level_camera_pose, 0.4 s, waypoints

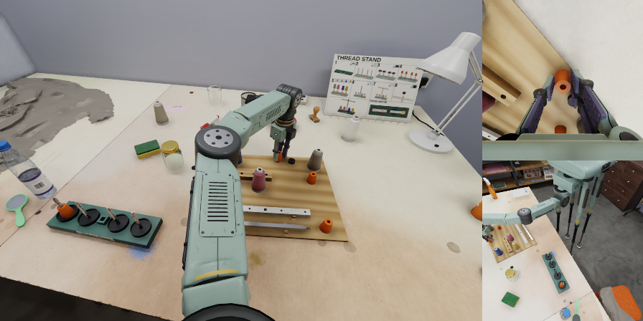R 151 556 645, 0 100 0, 71 0 70, 28. Base. Camera 1346, 0 67 74, 100 0 0
R538639411500600500571500570028 B500500500

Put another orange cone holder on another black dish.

R531620408500600500571500571000
